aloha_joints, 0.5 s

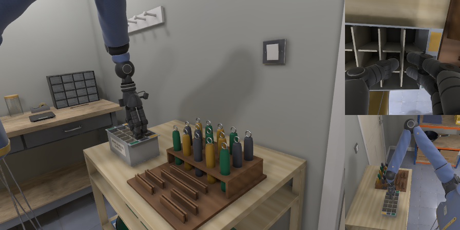R joints -42 136 25 131 -54 7 -99, 564 -374 121, -1 -7 -100, -19 -98 8, 14, tips 0 -18 176, 15 17 177, -15 18 178. Torso joints 708. Base. Camera 67 -1084 432, 68 67 -28, 68 -73 -10
[-0.731, 2.368, 0.429, 2.286, -0.939, 0.125, -1.737, 0.09, 0.000, -0.018, 0.176, 0.015, 0.017, 0.177, -0.015, 0.018, 0.178, 0.708, 0.000, 0.000, 0.000]

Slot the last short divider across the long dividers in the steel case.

[-0.704, 2.366, 0.429, 2.289, -0.949, 0.150, -1.738, 0.11, 0.000, -0.021, 0.176, 0.015, 0.023, 0.180, -0.015, 0.019, 0.178, 0.708, 0.000, 0.000, 0.000]
